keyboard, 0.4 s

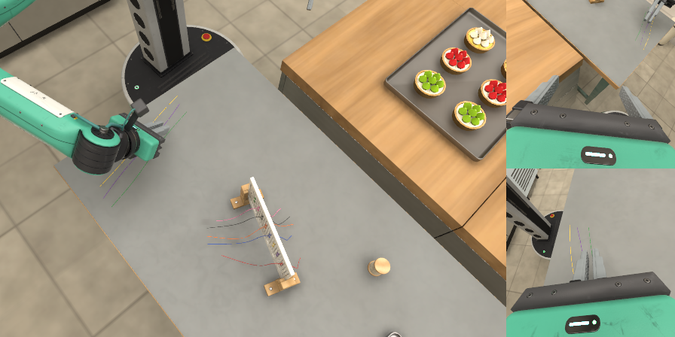R -161 777 422, 40 68 61, 84 1 -55, 8. L 134 693 756, -17 65 -74, -98 -4 19, 110. Camera 828, 6 92 39, 100 -7 0

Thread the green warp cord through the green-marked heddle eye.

R> d3 f4 w5
